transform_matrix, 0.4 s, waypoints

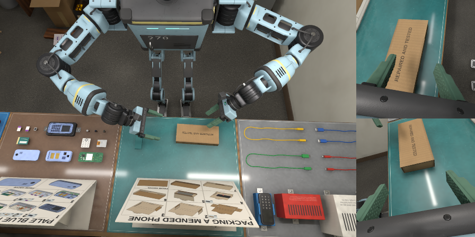R 507 -43 76, 5 83 -56, 100 -6 1, 100. L 472 185 89, 26 -68 -69, -93 1 -36, 66. Base. Camera 816 50 932, -38 -1 -93, -1 100 0
right matrix: 0.025 0.998 0.052 0.507 0.560 -0.057 0.827 -0.043 0.828 0.008 -0.560 0.076; gripper: 0.100
left matrix: -0.249 -0.934 0.256 0.472 -0.738 0.012 -0.675 0.185 0.627 -0.357 -0.692 0.089; gripper: 0.066
base: 0.000 0.000 0.000

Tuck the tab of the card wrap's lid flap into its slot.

right matrix: 0.019 0.999 0.046 0.496 0.560 -0.049 0.827 -0.071 0.829 0.010 -0.560 0.116
left matrix: -0.090 -0.995 0.049 0.475 -0.685 0.026 -0.728 0.241 0.723 -0.099 -0.683 0.130; gripper: 0.070
